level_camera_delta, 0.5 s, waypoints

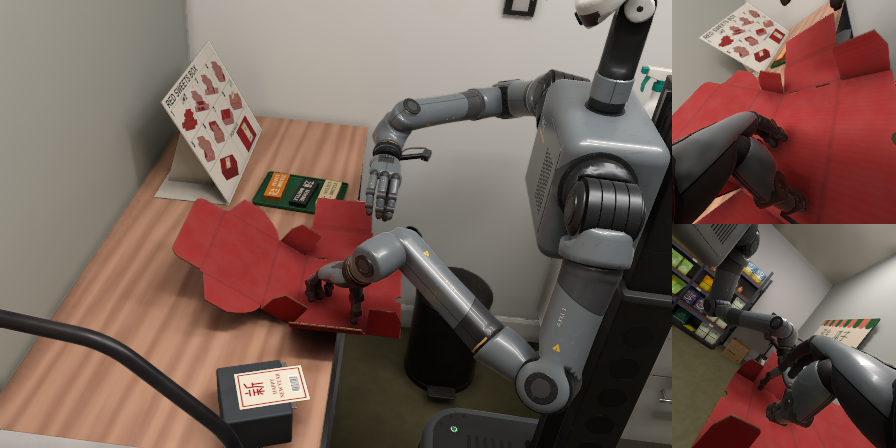R 153 792 1208, -10 80 -59, -14 -60 -79, 49, tips 17 15 124, 27 80 125, 6 80 124, -16 80 121. L 61 914 1045, -2 100 0, 63 1 -77, 78, tips 16 1 123, 28 -93 125, 6 -95 124, -17 -95 121. Base. Camera 931, 3 56 82, 100 -6 0

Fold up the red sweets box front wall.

R436541460518516494514t500491500i501508500m500508500r499508500 L502517498499500497500t500500500i500499500m500500501r500501500 B500500500
